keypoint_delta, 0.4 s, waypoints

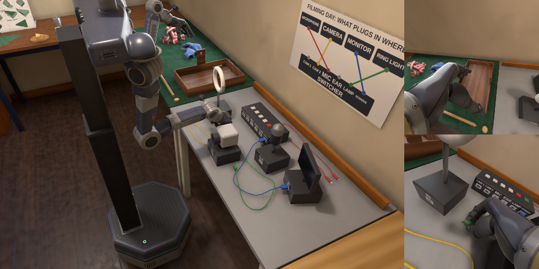R 77 964 1148, -16 96 23, 85 1 53, 4, tips 14 36 124, 22 55 125, 5 55 125, -10 43 56, -22 42 51. L -96 650 1514, 36 91 -22, -51 0 -86, 96, tips 15 12 123, 21 -106 124, 4 -106 125, -13 -107 122, -28 -104 102. Base. Camera 1011, -1 67 75, 100 1 0

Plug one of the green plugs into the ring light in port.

R492525502504499503496499499t504538480i496479489m500482489r500499500l501500500 L500500500 B500500500
